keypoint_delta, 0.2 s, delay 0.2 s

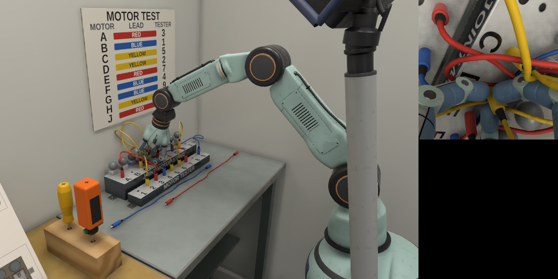R -194 511 1070, -28 95 16, -81 -32 50, 7, tips 0 -7 140, 13 6 133, -11 8 132. Base. Camera 587, 1 37 93, 100 -3 0

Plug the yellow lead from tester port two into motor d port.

R485500511538508476509507494t500484487i504503500m495500501 B500500500
